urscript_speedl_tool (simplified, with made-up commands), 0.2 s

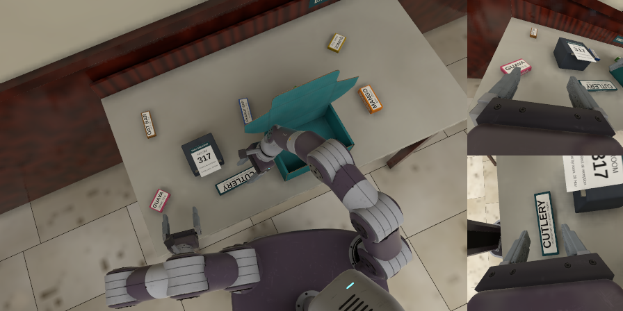R -26 1277 357, -48 84 -25, -46 0 89, 64. L -252 1274 206, -18 31 93, 97 -10 22, 94. Base. Camera 2119, -5 95 31, 100 6 0

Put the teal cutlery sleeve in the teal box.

right: speedl(in_tool([-0.068, 0.008, 0.090, -0.01, 0.00, 0.06]), a=5)
right: rq_move(85)
left: speedl(in_tool([0.000, 0.000, 0.000, 0.00, 0.00, 0.00]), a=5)
left: rq_move(0)
set_base([0.000, 0.000, 0.00])
